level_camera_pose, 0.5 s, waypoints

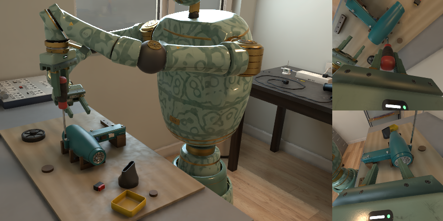R -295 466 1114, 56 42 -71, -78 -1 -62, 56. L -307 336 969, 0 100 -1, -37 0 -93, 29. Base. Camera 586, 1 37 93, 100 -4 0
R426617529556542429422499438056 L423584492500600499463500407029 B500500500

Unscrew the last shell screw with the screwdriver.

R426616529 L424585493500600500406500466001
